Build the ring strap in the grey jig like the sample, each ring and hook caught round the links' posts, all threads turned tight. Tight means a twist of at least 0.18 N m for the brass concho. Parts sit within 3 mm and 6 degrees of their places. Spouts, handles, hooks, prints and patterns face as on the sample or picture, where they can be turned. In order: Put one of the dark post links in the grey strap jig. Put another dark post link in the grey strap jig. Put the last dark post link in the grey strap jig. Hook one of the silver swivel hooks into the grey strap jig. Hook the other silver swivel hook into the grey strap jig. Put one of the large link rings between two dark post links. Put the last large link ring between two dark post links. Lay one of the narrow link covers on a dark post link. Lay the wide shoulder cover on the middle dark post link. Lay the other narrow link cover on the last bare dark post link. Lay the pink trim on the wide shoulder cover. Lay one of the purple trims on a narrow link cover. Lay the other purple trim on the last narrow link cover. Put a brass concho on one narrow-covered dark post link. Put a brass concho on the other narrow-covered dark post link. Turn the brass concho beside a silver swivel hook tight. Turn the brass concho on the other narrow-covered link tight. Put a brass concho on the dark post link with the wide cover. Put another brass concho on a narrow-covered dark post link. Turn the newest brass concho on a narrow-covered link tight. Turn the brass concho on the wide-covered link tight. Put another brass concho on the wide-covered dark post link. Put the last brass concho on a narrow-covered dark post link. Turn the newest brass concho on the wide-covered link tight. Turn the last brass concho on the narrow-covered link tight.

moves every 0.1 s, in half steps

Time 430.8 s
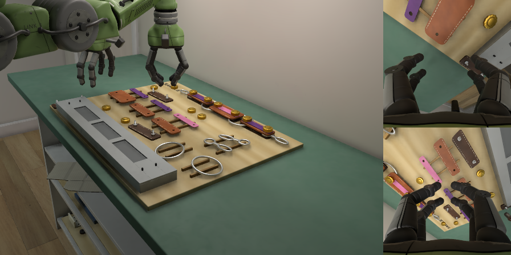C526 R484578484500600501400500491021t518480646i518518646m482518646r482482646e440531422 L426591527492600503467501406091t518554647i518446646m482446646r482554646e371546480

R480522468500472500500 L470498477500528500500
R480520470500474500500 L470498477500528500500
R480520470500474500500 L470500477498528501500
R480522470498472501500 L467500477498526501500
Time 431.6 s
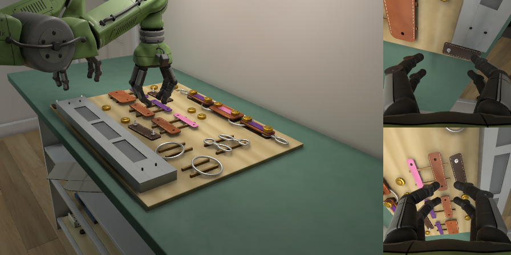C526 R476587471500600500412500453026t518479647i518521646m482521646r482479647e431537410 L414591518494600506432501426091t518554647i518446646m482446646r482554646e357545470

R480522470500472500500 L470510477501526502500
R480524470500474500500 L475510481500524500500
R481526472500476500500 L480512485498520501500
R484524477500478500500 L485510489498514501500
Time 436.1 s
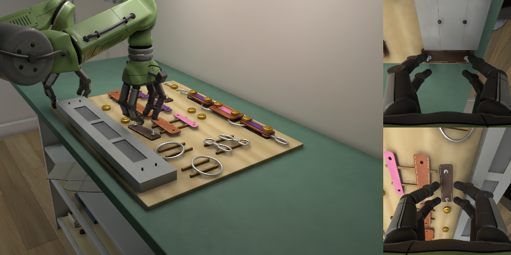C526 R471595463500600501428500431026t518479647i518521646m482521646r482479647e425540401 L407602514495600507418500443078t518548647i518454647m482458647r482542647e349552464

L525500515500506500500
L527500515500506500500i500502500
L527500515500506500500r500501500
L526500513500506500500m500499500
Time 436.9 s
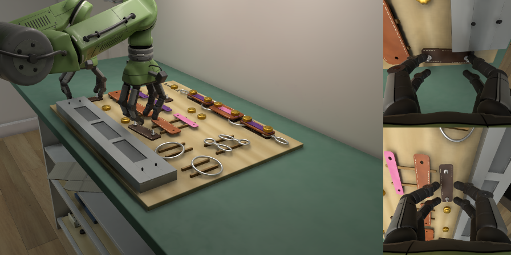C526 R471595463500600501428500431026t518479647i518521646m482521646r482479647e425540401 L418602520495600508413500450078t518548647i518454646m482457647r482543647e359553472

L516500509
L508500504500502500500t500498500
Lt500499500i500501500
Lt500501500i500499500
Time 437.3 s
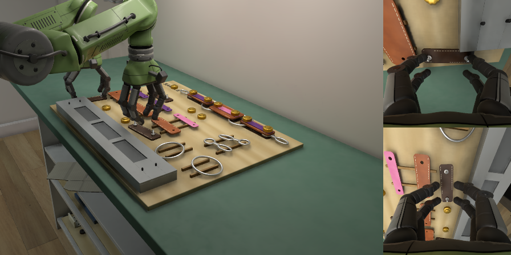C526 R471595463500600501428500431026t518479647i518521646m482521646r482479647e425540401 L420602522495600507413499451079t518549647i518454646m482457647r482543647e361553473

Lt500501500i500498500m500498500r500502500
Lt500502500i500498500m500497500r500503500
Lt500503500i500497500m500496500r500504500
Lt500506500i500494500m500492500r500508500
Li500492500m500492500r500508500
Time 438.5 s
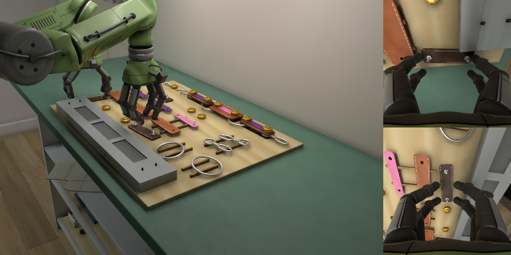C526 R471595463500600501428500431026t518479647i518521646m482521646r482479647e425540401 L420602522495600507413499451092t518554647i518446647m482446647r482553647e361553473

L499496498
L499494498
L499490498
L499482498t500497500i500503500m500502500r500498500
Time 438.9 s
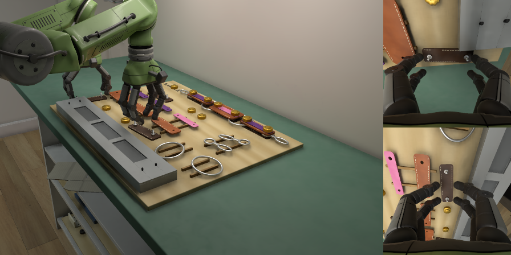C526 R471595463500600500428500431026t518479647i518521646m482521646r482479647e425540401 L420601522495600507413499451092t518554647i518446647m482446647r482553647e361553473

L499468498t500492500i500509500m500508500r500492500
L500460500t500489500i500512500m500511500r500489500
L499468498500506500500t500491500i500512500m500511500r500489500
L499482498500514500500t500494500i500512500m500512500r500488500
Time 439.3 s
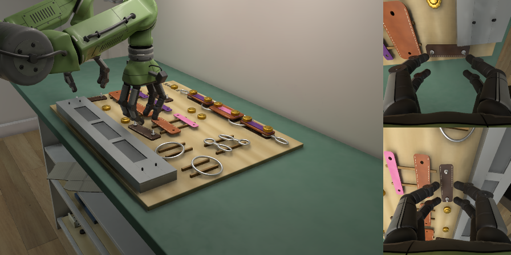C526 R471595463500600500428500431026t518479647i518521646m482521646r482479647e425540401 L420594521496600507411500454068t518543647i518458647m482458647r482542647e362550474

L501492497499526498500t500496500i500512500m500512500r500488500
L503496498499536498500t500495500i500512500m500512500r500488500
L503500498497542499500t500492500i500512500m500512500r500488500
L504500495497546499500t500488500i500511500m500512500r500488500
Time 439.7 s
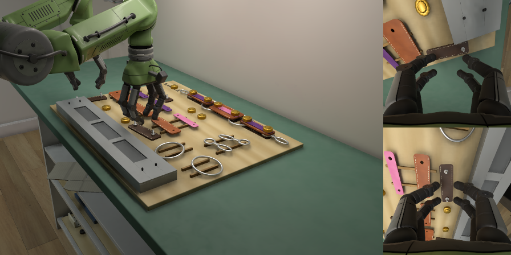C526 R471595463500600501428500431026t518479647i518521646m482521646r482479647e425540401 L421594521498600507402500478046t518535647i518473647m482472647r482528647e361549473

L504500495497548499500t500488500i500505500m500506500r500494500
L504498495497548499500t500488500i500504500m500505500r500496500
L503498498497546499500t500497499i500507498m500507498r500493498
L503498498497546499500t500499500i500502500m500502500r500498500
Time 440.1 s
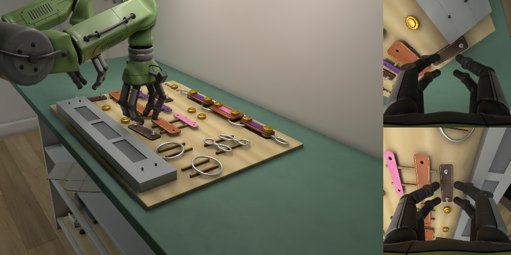C526 R471595463500600501428500431026t518479647i518521646m482521646r482479647e425540401 L422594521501600505401500512028t518524646i518480646m482480646r482520646e361548473

L503500498498548501500t500498500i500501500m500502500r500498500
L504500495498548501500t500493499i500505499m500506499r500495499
L504498495498546501500t500500501i500499500m500499500r500501500
L505498497497546499500t500500501
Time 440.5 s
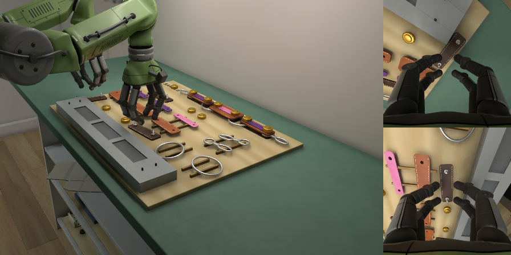C526 R471595463500600500428500431026t518479647i518521646m482521646r482479647e425540401 L423594520501600503409500541022t518520646i518482646m482483646r482518646e362546473

L503500498497548499500
L503498498498548501500i500498501e506502505
L502500496499546503500t500500499
L504502495498542501500
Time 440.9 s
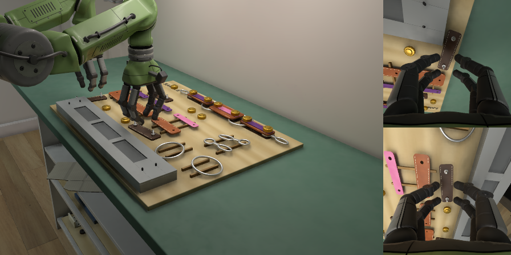C526 R471595463500600501428500431026t518479647i518521646m482521646r482479647e425540401 L424594520501600501428500569027t518521647i518478647m482479646r482521646e363546474

L502500496498528501500
hold
L500498500500502500500
hold
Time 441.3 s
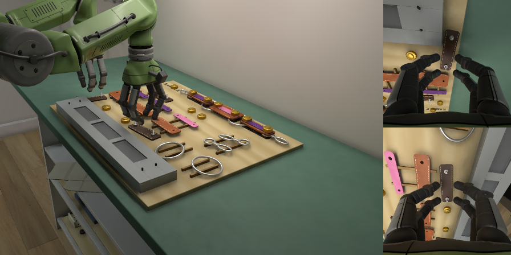C526 R471595463500600501428500431026t518479647i518521646m482521646r482479647e425540401 L425594520500600500437500578027t518522646i518478647m482479646r482521646e363545475

hold
L499504498500514500500
L501506497500528500500
L501506497500526500500
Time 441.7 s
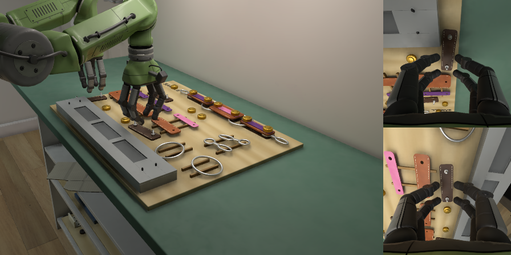C526 R471595463500600501428500431026t518479647i518521646m482521646r482479647e425540401 L425595520500600500445500584027t518522646i518478647m482479646r482521646e363545475

L501504497498516501500
hold
hold
hold
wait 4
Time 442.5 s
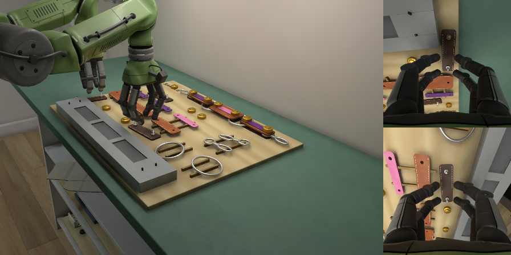C526 R471595463500600501428500431026t518479647i518521646m482521646r482479647e425540401 L425595519500600499451500587027t518522646i518478647m482479646r482521646e364545475

R499502498 L497502499
R499504498 L497506502502498499500
R499510498 L497514502
R498516501499500498500 L497522502
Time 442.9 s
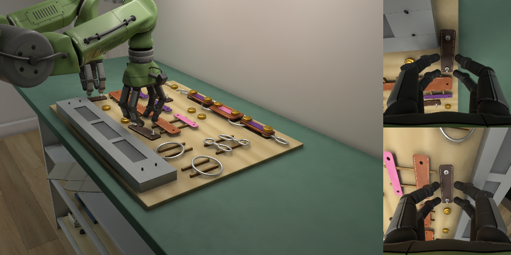C526 R471597463500600500428500431026t518479647i518521646m482521646r482479647e425541401 L425598520500600500450500587027t518522646i518478647m482479646r482521646e363546475

R497522499 L498526501
R497524499 L500526500
R499522498 L499518498
R499520498 L499510498
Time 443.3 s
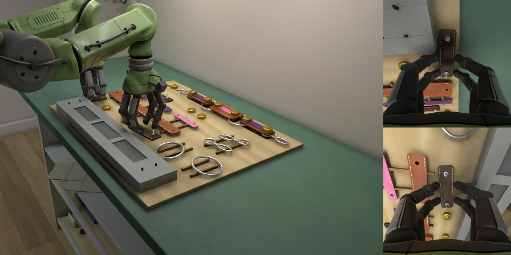C526 R471602463500600500428500431026t518479647i518521646m482521646r482479647e425543401 L425602520500600500450500587027t518522646i518478647m482479646r482521646e363548474

R499512498500500500500
R499506498
R499502498
R499502498
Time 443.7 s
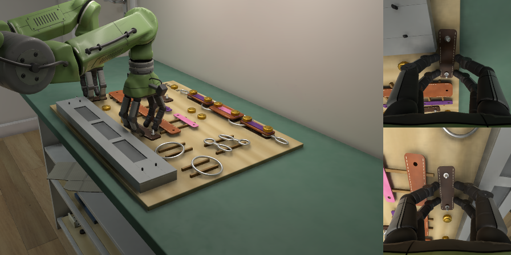C526 R471603463500600500428500431026t518479647i518521646m482521646r482479647e425544401 L425603520500600500450500587027t518522646i518478647m482479646r482521646e363548474

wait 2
Rt500503500i500497500m500497500r500501500 Lt500498500i500503500m500502500r500498500
Rt500505500i500495500m500495500 Lt500496500i500505500m500504500r500496500
Li500505500m500504500r500495500
Rt500505500i500501500m500501500 Lt500496500i500506500m500504500r500495500
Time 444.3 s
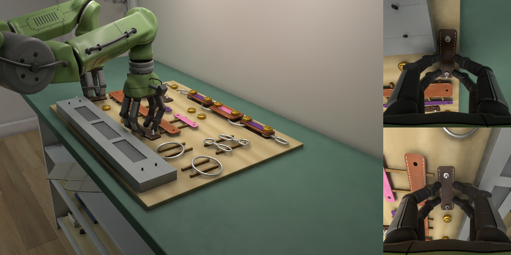C526 R471603463500600500428500431020t518482647i518518647m482518647r482479647e425544401 L425603520500600500450500587020t518518646i518482647m482482646r482518646e363548474

Rt500505500i500501500m500501500 Lt500496500i500506499m500504500r500495500
Rt500505500 Lt500496501i500501500m500499500r500500499
Rt500505500 Lt500496500m500500499r500500499
Rt500503499i500496499m500495499r500505499 Lt500498499i500505498m500505498r500494498
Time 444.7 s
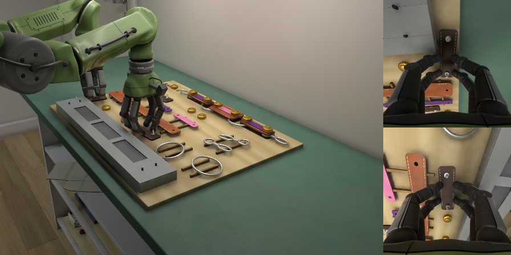C526 R471603463501600500428500431016t518486647i518519647m482519647r482480647e425544401 L425603520500600500450500587016t518515647i518483647m482482647r482518646e363548474

Rt500506496i500489496m500489496r500511496 Lt500494497i500512496m500512497r500488497
Rt500510495i500483494m500483494r500516494 Lt500490495i500518493m500518494r500482494
Rt500511495i500483493m500483493r500515494 Lt500489495i500519492m500519493r500481492
hold
hold
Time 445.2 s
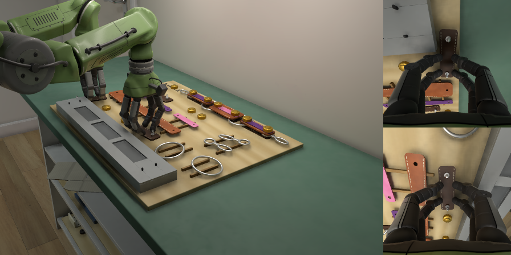C526 R471603463500600500428500431016t518486646i518518646m482518646r482483646e425544401 L425603520501600500450500587016t518515647i518483647m482483647r482518647e363548474

R499494498 L497494499
R499486498 L497486499
R499468498e501502502 L499466498
R499456498e502504503 L499454498
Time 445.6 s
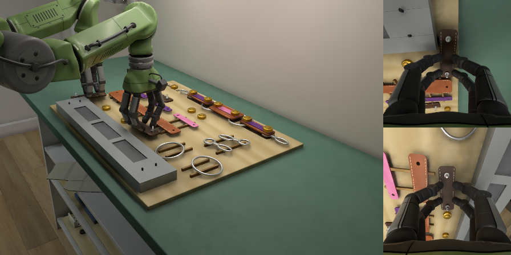C526 R471599463500600500428500431016t518486646i518518646m482518646r482483646e425544401 L425598520500600500450500587016t518515647i518483647m482483647r482518647e363547474

R498458497e502500503 L499454496501502502500e506488505
R498472494e500498500 L500466490501506502500e504496502
R495488479500502500500e492506488 L504482471500526500500e498506497
R494494463500504500500 L508492451500546500500e487504492
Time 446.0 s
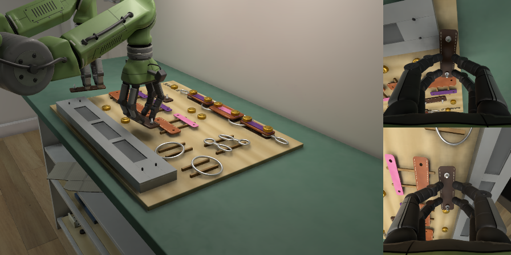C526 R470594461500600500427500432016t518486646i518518646m482518646r482483646e425544400 L425593516500600500462500592016t518515646i518483647m482483647r482518647e363546474

R489498442500506500500 L511498427500566500500
R490498432500508500500 L513498413500578500500
R487500429498508501500 L513500406498586501500
R488500430498508501500 L513500406498586501500
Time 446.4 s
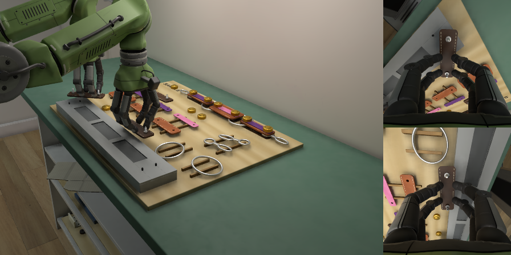C526 R468594447500600500424500436016t518486646i518518646m482518646r482483646e418544392 L428592499500600501517499599016t518515646i518483647m482483647r482518647e358545472

R488500430498508501500 L516500407498586501500
R488500430500508500500 L515502409497586499500
R488500433499508498500 L514506415497580499500
R491500441497508499500e474498484 L511506424499570498500e506534505
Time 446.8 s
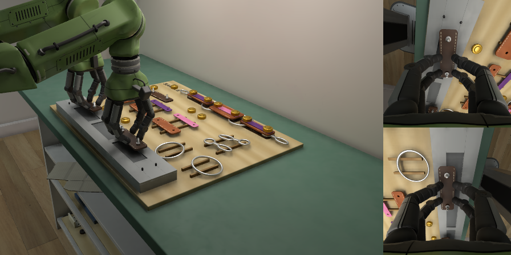C526 R466594433500600500420501440016t518486646i518518646m482518646r482483646e409543384 L432593480499600501569500572016t518515646i518483647m482483647r482518647e356544473

R493500458 L507504447499548498500
R497500478 L504502471499528498500
R499502491 L502502489
L501500497498502501500
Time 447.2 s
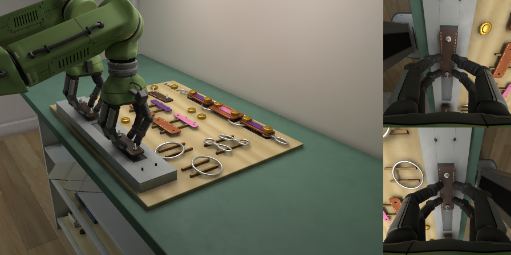C526 R466594429500600500419500441016t518486646i518518646m482518646r482483646e405544383 L432594475500600501581499558016t518515646i518483647m482483647r482518647e357548474

R498500501500502500500
hold
R500500500500500500500
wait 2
R497498499
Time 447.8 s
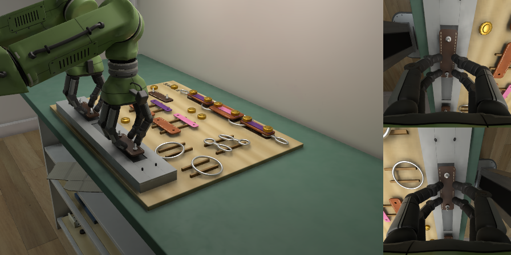C526 R466594429500600500419500442016t518486646i518518646m482518646r482483646e406544383 L432594475500600500581500559016t518515646i518483647m482483647r482518647e358548474

hold
hold
R500500500
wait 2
R502506496e499512503 L498502504e500498500
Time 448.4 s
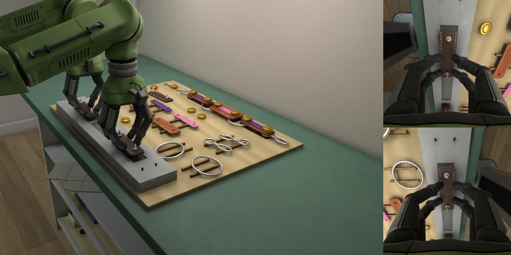C526 R466594429500600500419500442016t518486646i518518646m482518646r482483646e406544383 L432594475500600500581500559016t518515646i518483647m482483647r482518647e358548474

R504512495500498500500e499510503 L495506506e494504499
R502512496 L495508506
R502506499 L498508504
R500504500
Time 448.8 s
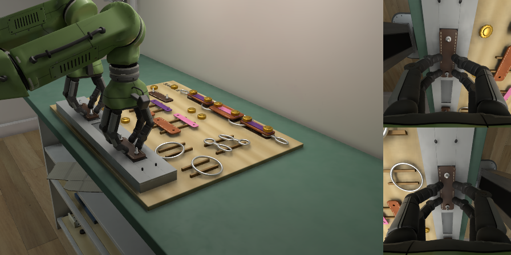C526 R466596428500600500419500441016t518486646i518518646m482518646r482483646e405546383 L432596476500600500581500559016t518515646i518483647m482483647r482518647e357549473

R500504500 L500504500
R499504498 L500504500
R499504498 L499506498
L497504499
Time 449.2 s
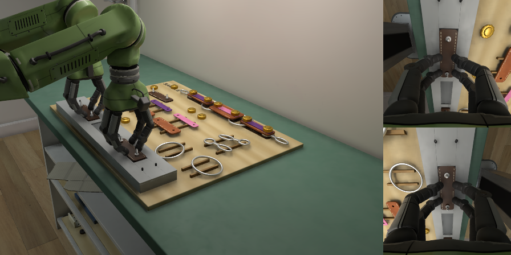C526 R466597428500600500419500441016t518486646i518518646m482518646r482483646e405546383 L432596476500600500581500559016t518515646i518483647m482483647r482518647e357549473

L498504501
hold
hold
L499498498
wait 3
R498500501 Lt500490496i500517493m500516493r500483493
Lt500497498i500509496m500508496r500491496
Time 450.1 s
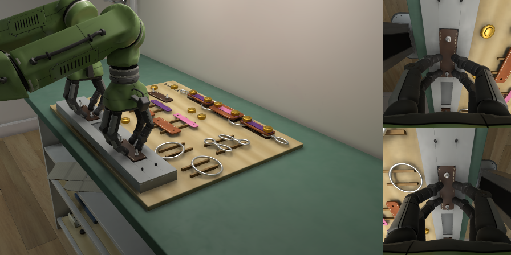C526 R466597428500600499419500441016t518486646i518518646m482518646r482483646e405546383 L432597476500600500581500559016t518515647i518483647m482483647r482518647e357549473

R498500501 Lt500504500i500499499m500499499r500500499
Re501506502 Lt500506500i500495500m500495500r500504500
R498498501t500507497i500488496m500488496r500511496 Lt500506500i500494500
Rt500499499i500497499m500497499r500502499
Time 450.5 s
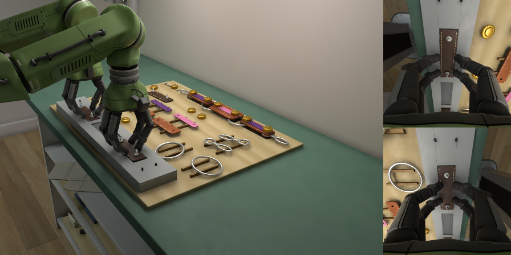C526 R466597428500600500419500441016t518486646i518518646m482518646r482483646e406547383 L432597476500600500581500559026t518521646i518479647m482479647r482521647e357550473

Rt500493500i500503500m500503500r500497500 L500498500t500501500i500498500
Rt500492500i500504500m500504500r500496500e501508502 Le500498500
Rt500494501r500496501
Rt500498500
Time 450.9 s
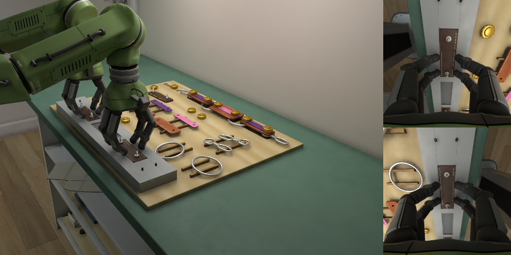C526 R466597428500600500419500441027t518478647i518521646m482521646r482479646e406548383 L432597476500600500581500559027t518522646i518478646m482479647r482521647e357550473

hold
hold
R500498500
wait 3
R499492498 L499492498
R499484498t500502500i500498500m500498500r500503500 L499482498
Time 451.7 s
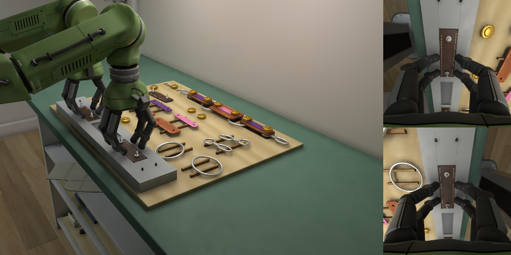C526 R466596428500600500419500441027t518478646i518522646m482521646r482478647e406548383 L432596476500600500581500559027t518522646i518478646m482479647r482521647e357549473

R500472500t500504500i500495500m500495500r500506500 L498470501
R501466502t500504500 L499464503
R509472506t500504500i500495500m500496500 L508474512
R520486511500498500500t500502500i500497499m500497499r500504499 L521488524500498500500
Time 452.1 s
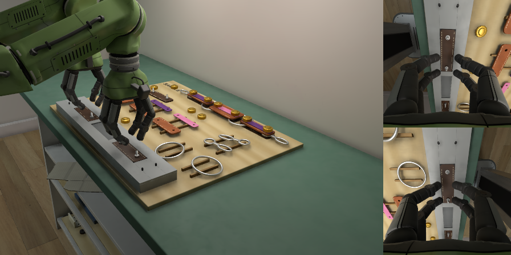C526 R467591428500600500419500441019t518482646i518518646m482517646r482483647e407545384 L432591476500600500581500559027t518522646i518478646m482478647r482521647e358546473

R541494520t500506498i500492497m500491497r500510496 L542496547
R556500529500496500500t500501500i500499500m500499500r500502499 L557498565500498500500
R568500536500494500500t500504499i500494498m500495498r500506498 L567498576502496499500
R568500536502494499500t500498501i500503502m500503502r500495502 L568500577
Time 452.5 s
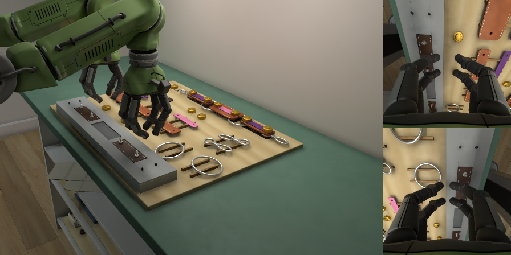C526 R477590434499600499421499439010t518486646i518513645m482512645r482489645e417545391 L443590489500600500580500560027t518522646i518478646m482478647r482521647e370545475

R568498536502494499500 L567498580502498499500
R567498534502494499500t500498501 L567498580502498499500
R565496535 L567498580501496497500
R567498537502496499500m500501500 L566498578501496497500
